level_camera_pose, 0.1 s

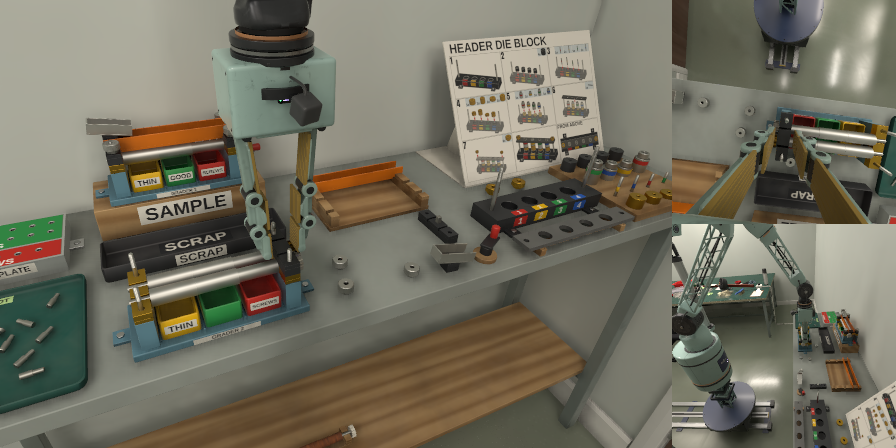R -65 364 514, 0 100 0, -91 0 -41, 34. Base. Camera 472, 2 56 83, 100 -3 0
R484591378500600500409500459034 B500500500

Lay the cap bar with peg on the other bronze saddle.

R485587379
